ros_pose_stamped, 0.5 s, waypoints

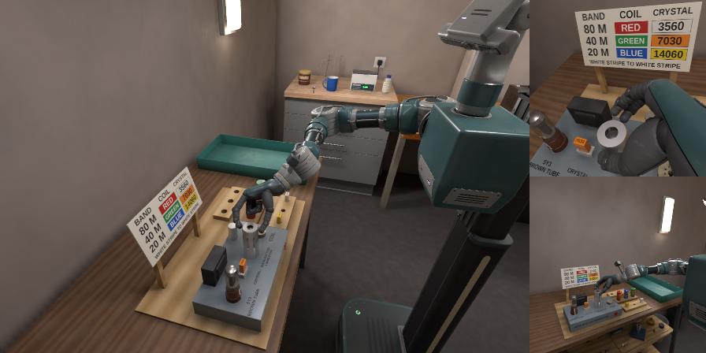R 544 187 163, 7 71 -70, 100 -6 3, 46, tips 16 15 124, 24 77 125, 6 77 125, -10 43 56, -22 42 51. Base. Camera 397 721 668, 17 -83 -54, -98 -20 0
pose: {position: {x: 0.5442, y: 0.1869, z: 0.1633}, orientation: {x: -0.669, y: -0.636, z: -0.291, w: 0.254}}
gripper: {position: 0.0465}
thumb: {thumb_x: 0.0158, thumb_y: 0.0154, thumb_z: 0.1244}
index: {index_x: 0.0240, index_y: 0.0771, index_z: 0.1250}
middle: {middle_x: 0.0057, middle_y: 0.0768, middle_z: 0.1254}
ring: {ring_x: -0.0103, ring_y: 0.0431, ring_z: 0.0561}
little: {little_x: -0.0221, little_y: 0.0417, little_z: 0.0507}
base: {forward: 0.0000, left: 0.0000, turn_left: 0.000}

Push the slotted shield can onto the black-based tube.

pose: {position: {x: 0.5225, y: 0.1933, z: 0.1872}, orientation: {x: -0.668, y: -0.636, z: -0.291, w: 0.254}}
gripper: {position: 0.0584}
thumb: {thumb_x: 0.0153, thumb_y: 0.0097, thumb_z: 0.1244}
index: {index_x: 0.0239, index_y: 0.0831, index_z: 0.1250}
middle: {middle_x: 0.0067, middle_y: 0.0837, middle_z: 0.1254}
ring: {ring_x: -0.0102, ring_y: 0.0412, ring_z: 0.0624}
little: {little_x: -0.0212, little_y: 0.0396, little_z: 0.0570}
base: {forward: -0.0001, left: 0.0000, turn_left: 0.000}
